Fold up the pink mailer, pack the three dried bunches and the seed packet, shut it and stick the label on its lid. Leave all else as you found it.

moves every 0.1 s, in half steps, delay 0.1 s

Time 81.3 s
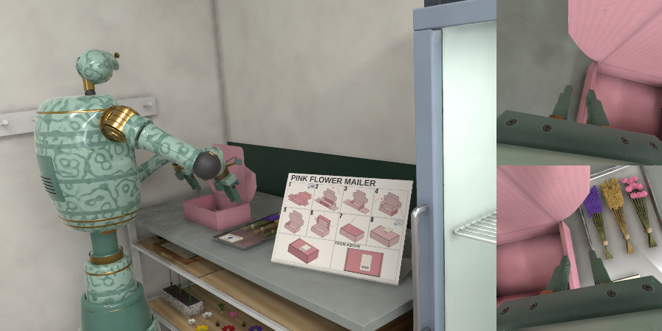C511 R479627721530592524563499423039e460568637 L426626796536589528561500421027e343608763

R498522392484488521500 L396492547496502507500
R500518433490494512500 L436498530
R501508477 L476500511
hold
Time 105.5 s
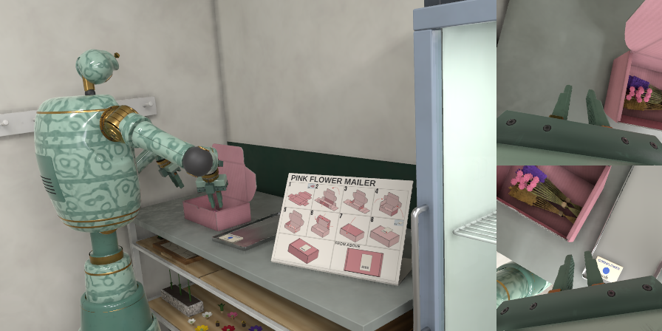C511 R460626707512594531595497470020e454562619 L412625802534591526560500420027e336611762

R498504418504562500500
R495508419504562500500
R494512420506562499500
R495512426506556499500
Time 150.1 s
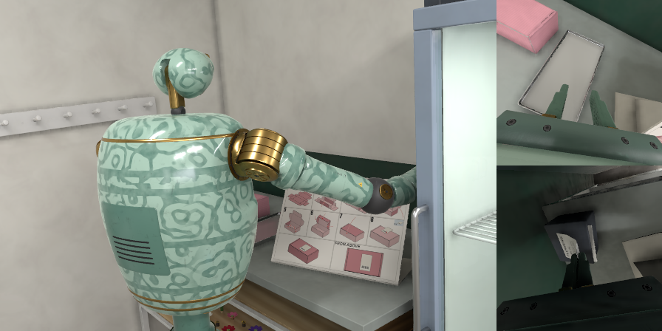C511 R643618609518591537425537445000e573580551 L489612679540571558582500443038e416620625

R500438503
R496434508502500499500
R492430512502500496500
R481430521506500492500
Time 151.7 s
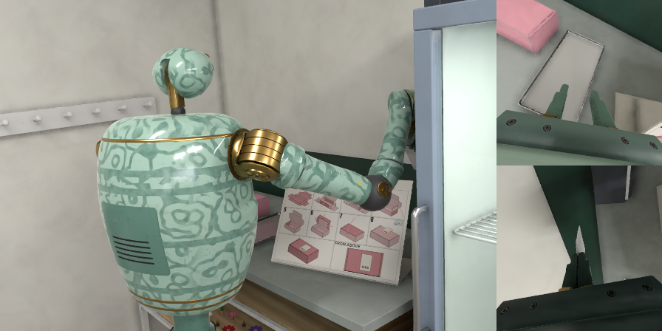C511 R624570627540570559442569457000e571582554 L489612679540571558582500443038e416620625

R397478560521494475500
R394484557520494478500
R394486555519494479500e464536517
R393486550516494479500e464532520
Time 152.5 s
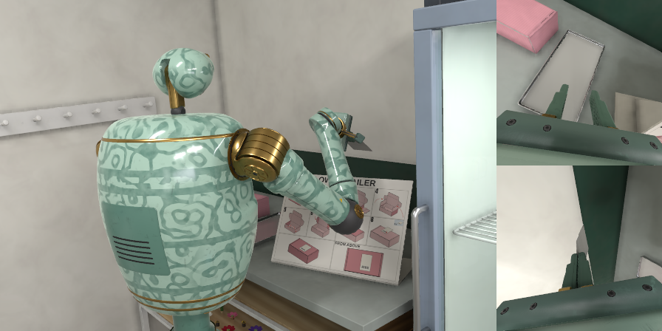C511 R575562652552533578475594477000e548602567 L489612679540571558582500443038e416620625

R389494538511494485500
R386496538510494487500e422524534
R386496535508496488500e422518531
R386496535509496489500e434510527
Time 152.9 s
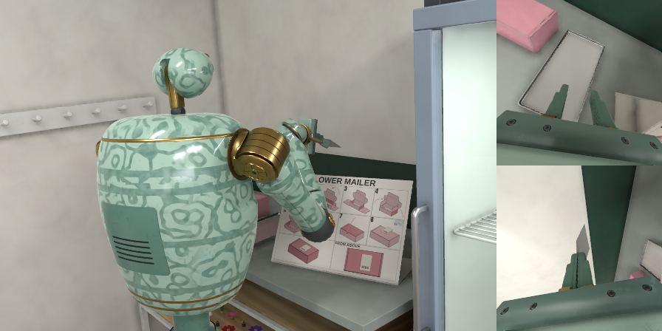C511 R550561661552522583486598483000e531607575 L489612679540571558582500443038e416620625

R394498532508496491500e430510522
R436500517503496495500e448508512
R478498505
hold
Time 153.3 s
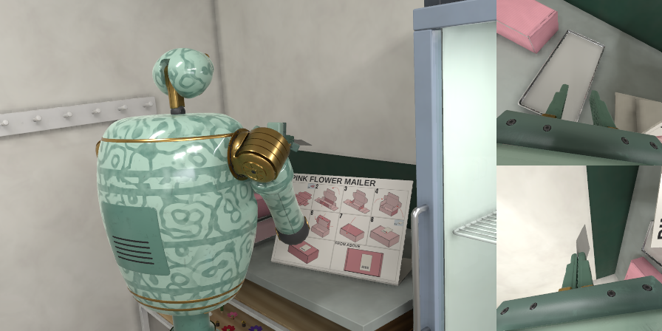C511 R532561666551515585492599487000e520608578 L489612679540571558582500443038e416620625

hold
hold
hold
B500501500
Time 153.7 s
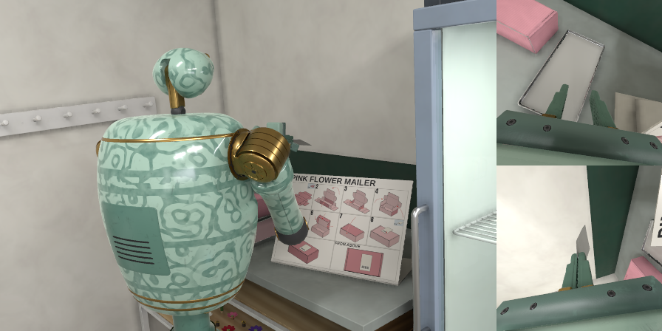C511 R532561667551515585492599487000e520608578 L489612679540571558582500443038e416620625

B501505498
B502511496
R497500503 B503517493
B504522491
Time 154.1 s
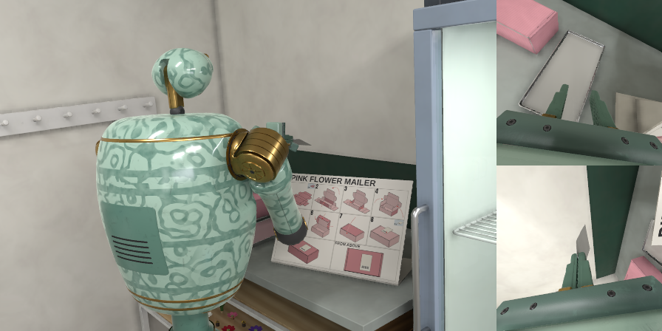C511 R531561668551515584492599487000e517608580 L488612681541571558582500442038e414620628

B505527489
B506532487
B507537486
B508542484
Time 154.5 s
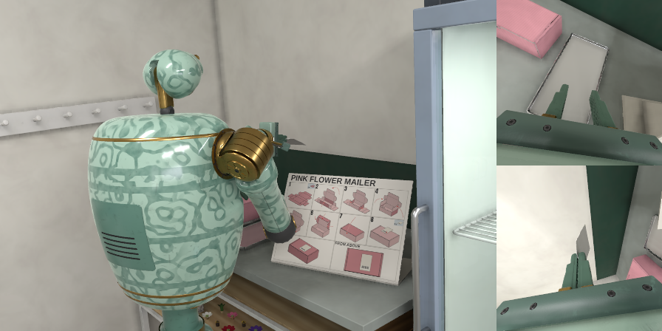C511 R526561674554515582491599487000e508608587 L483612688543571556579500439038e407620639

B509546482
B510550480
B511553479
B511556478
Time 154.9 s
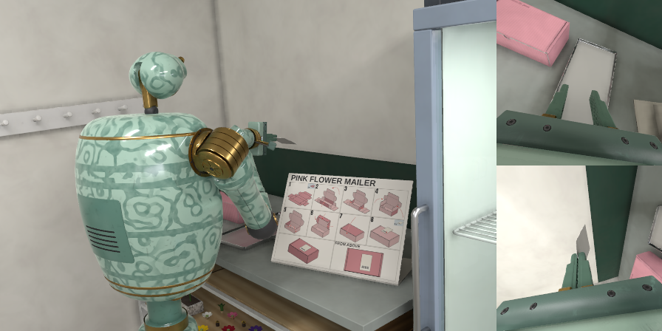C511 R518561683558515580491599488000e498608596 L477612699545571554576500436038e399620652

B512559477
B512560476
B513562476
B513563476
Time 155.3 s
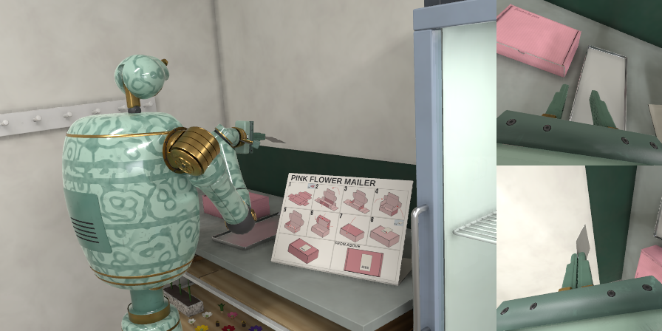C511 R508561697564515575490599488000e483608611 L468612716549571551572500430038e388620674

B513564475
B513564475
B513564475
B512562476
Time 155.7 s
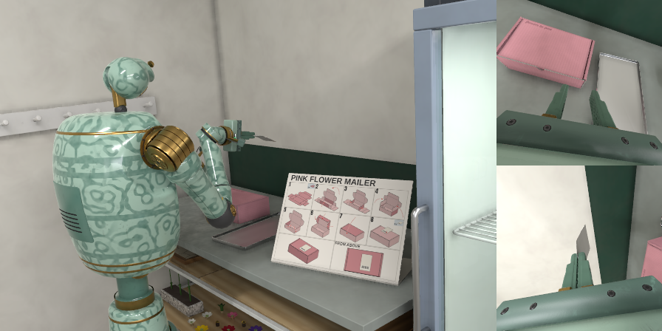C511 R499561712569515570489599489000e467608629 L461612735553571547566500425038e377620699

B512560476
B512559476
B512557477
B511554479
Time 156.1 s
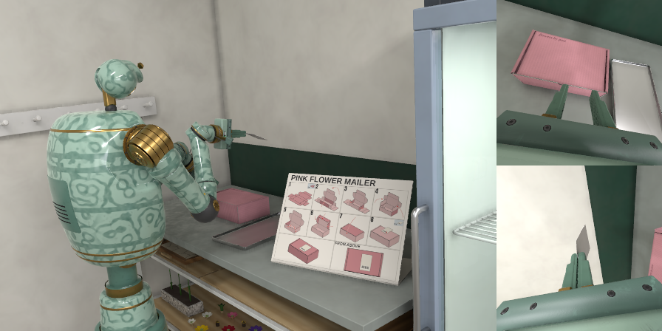C511 R491561728575515565488599490000e453608647 L455612753556571543560500420038e369620724

B510551481
B509547482
B508542483
B507538485
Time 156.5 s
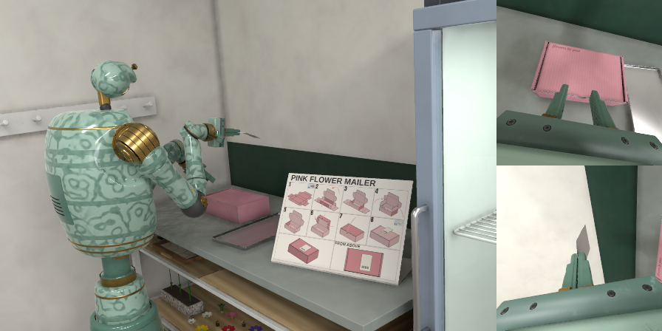C511 R485561743579515560488599491000e441608666 L450612771559571539555500416038e362620749

B506533487
B505528489
B505523491
B504518493
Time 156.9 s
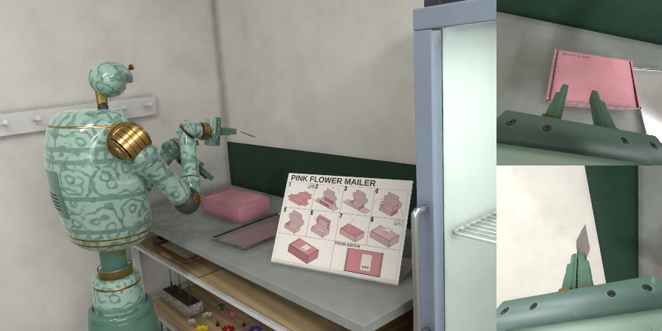C511 R482561751581515557487599491000e435608676 L448612780560571536552500414038e360620761

B502512495
B501506498
hold
hold
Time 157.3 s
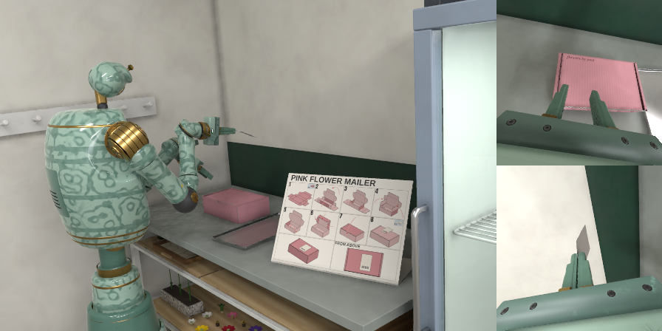C511 R481561754582515556487599492000e434608678 L448612783561571536551500414038e359620765

hold
hold
hold
hold
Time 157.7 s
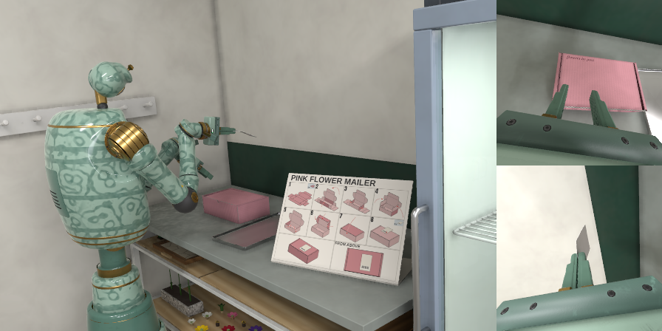C511 R482561754582515556487599492000e434608678 L448612783561571536551500414038e359620764

hold
R489542508500494500500 L508502519497512512495
R480584519500488500500 L519504540494524522490
R478602523500486500500 L523504546494530526500
R479600521500486500500e467534447 L522506548493530528495
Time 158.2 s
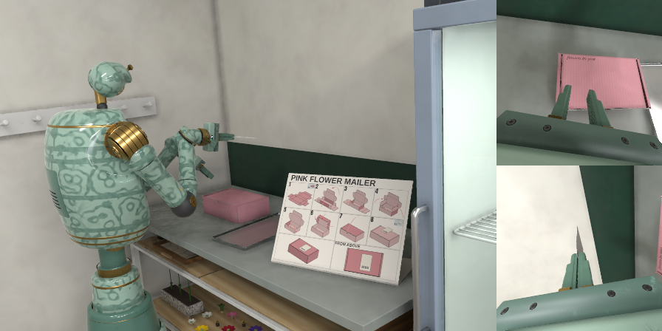C511 R479573757578515560488599491000e432614669 L451613789556578527540502408028e366616769

R477598520500486500500e463532452 L522504548493528528500
R477596520501486498500e462526458 L520504547494528526496
R479598521500486500500e467522462 L521504545493528525500
R476598522500486500500e463518471 L520504547493528525495
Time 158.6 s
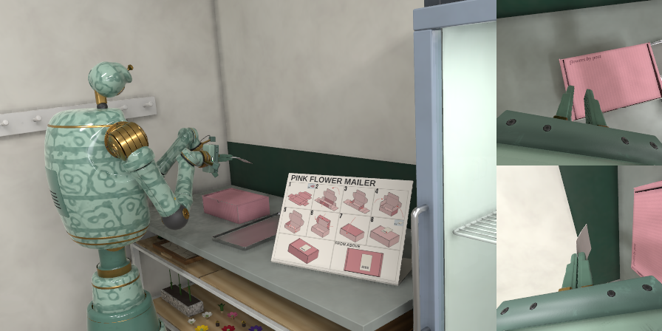C511 R474595761572515568489599490000e423620660 L455614799543590511518504402019e377606778

R476598522500488500500e457516480 L520504547494528526500
R480592519502488501500e460512486 L519504544495526524500
R486554511502492501500e477506492 L511502527498516514500
R494518504500496500500e495502497 L503500508
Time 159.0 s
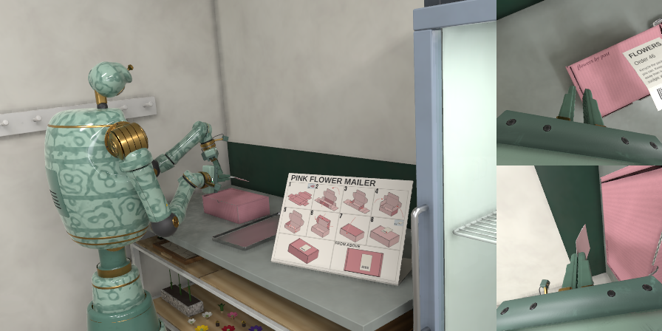C511 R470615766565515574490599489000e416622656 L460615809526596499497500400014e386594785

R498500499
hold
hold
hold
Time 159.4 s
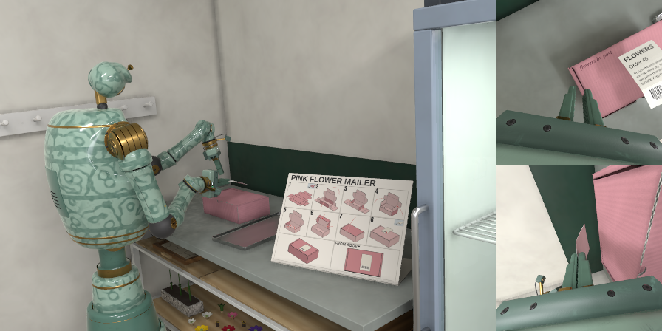C511 R469616766564515575490599489000e416622656 L460615809526597499497500400014e385595785

R500524500 L520500472
R501546498500502500500e463506504 L542502444
R500548496e457506506 L551504434
R497538496e467504504 L549506433
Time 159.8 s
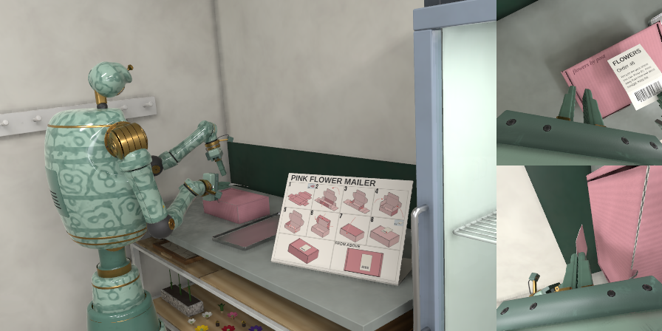C511 R469622766565515575490599489000e410623657 L466616802526597499497500400014e390593781

R496528498 L549512434
R496522498 L547518438
R497520496 L541534446
R495520496 L532550455
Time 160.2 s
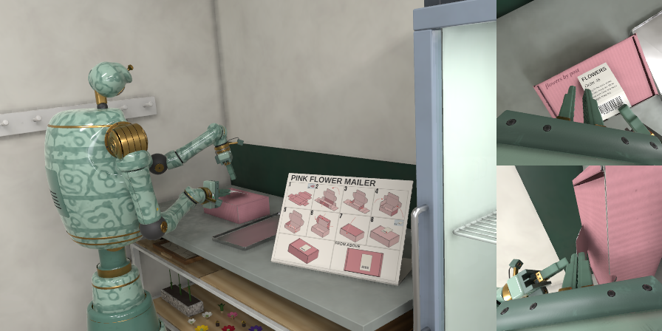C511 R469628765565515575490599489000e407624657 L477620788526597499497500400014e396590774

R496512498 L518554475
L505550494
L497540501
L497528501
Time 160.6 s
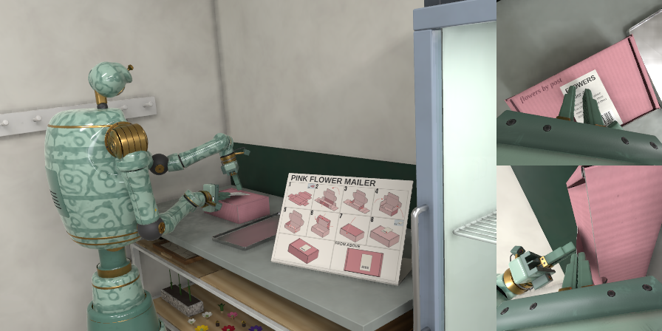C511 R468631765565515575490599489000e406624657 L480631783526597499497500400014e395592772

L500518500
L500512500
R498500499 L500512500
hold
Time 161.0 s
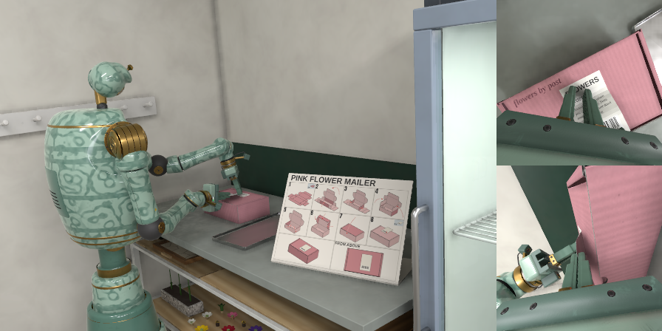C511 R468631765565515574490599489000e406624657 L480634783526596500497500400014e395592772

hold
hold
R500498500500500500514
hold
